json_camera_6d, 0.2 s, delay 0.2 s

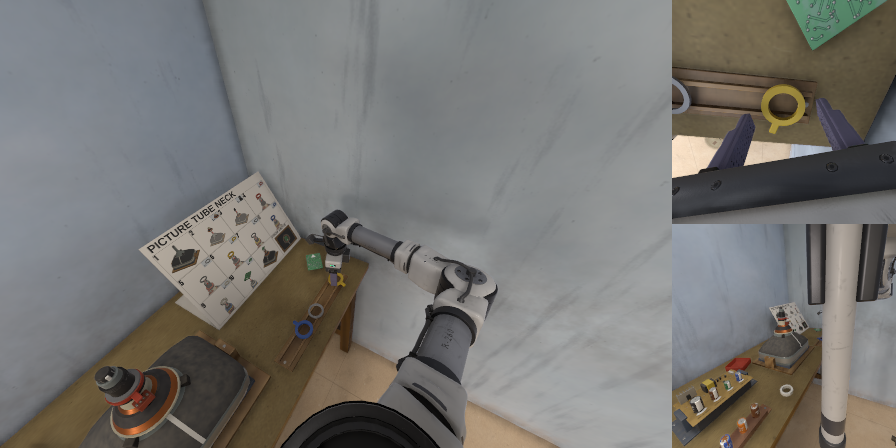R -1 168 841, 1 75 66, 14 -65 74, 70. Base. Head 13 41. Camera 728, 0 -75 -66
{"arm": {"position": [-0.001, 0.168, 0.841], "rotation": [-0.990, -0.089, 0.111, 0.142, -0.652, 0.744], "gripper": 0.070}, "base": [0.000, 0.000, 0.000], "head": [0.227, 0.717]}

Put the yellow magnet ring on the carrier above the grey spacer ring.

{"arm": {"position": [-0.001, 0.183, 0.853], "rotation": [-0.990, -0.089, 0.111, 0.142, -0.653, 0.744], "gripper": 0.070}, "base": [0.000, 0.000, 0.000], "head": [0.229, 0.717]}
